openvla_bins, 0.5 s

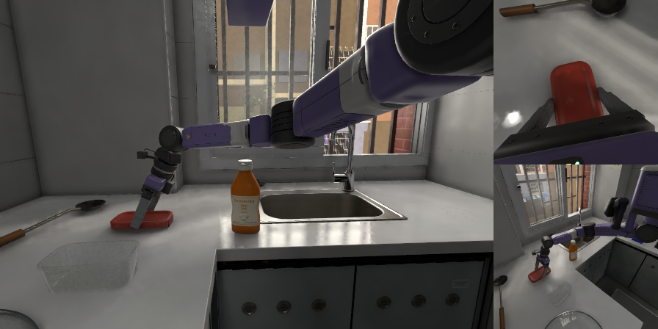R -317 159 716, -43 89 14, -5 -17 98, 97. Camera 307, -1 -98 -18

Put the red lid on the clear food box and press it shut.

128 107 115 128 128 128 201
